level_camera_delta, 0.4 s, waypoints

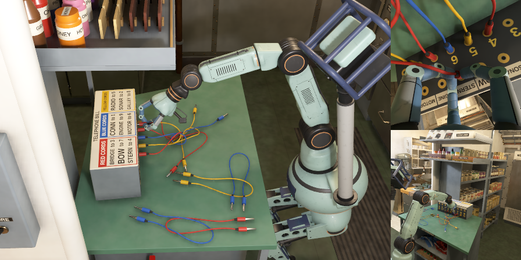R -170 1012 1205, -68 71 -18, -47 -61 -64, 7, tips 0 -10 130, 10 10 133, -9 -3 131. Base. Camera 1112, 1 65 76, 100 -2 0

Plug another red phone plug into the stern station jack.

R492500499499500502493t500509494i482485483m518499487 B500500500
